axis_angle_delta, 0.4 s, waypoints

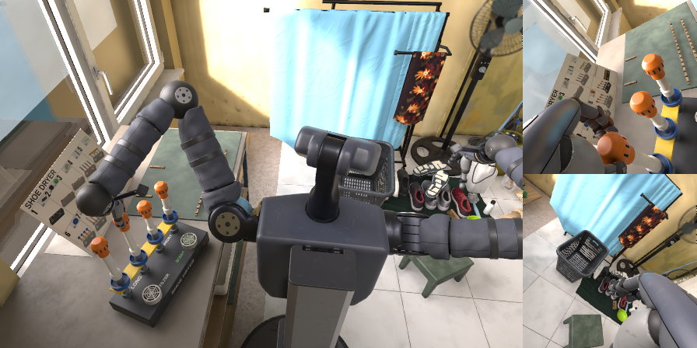R 411 -461 299, 0 0 -100, 100 0 0, 96, tips 15 -12 123, 21 106 124, 4 106 125, -13 107 122, -28 104 102. L 73 544 339, 0 1 -100, -88 -48 0, 32, tips 15 -24 124, 23 -71 125, 6 -72 125, -10 -43 56, -22 -42 51. Base. Camera -496 65 1113, 71 10 -70, 12 -99 -1

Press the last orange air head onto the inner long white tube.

right position: 0.0 0.2 0.1; rotation: -0.97 0.22 0.06 0.1
left position: -0.1 0.1 -1.7; rotation: -0.96 0.23 0.17 0.5; gripper: 1.8; thumb: 0.6 -4.6 -2.3; index: -0.3 2.6 -0.9; middle: -0.1 2.4 -1.0; ring: 0.0 0.0 0.0; little: 0.0 0.0 0.0
base: 0.0 0.0 0.0
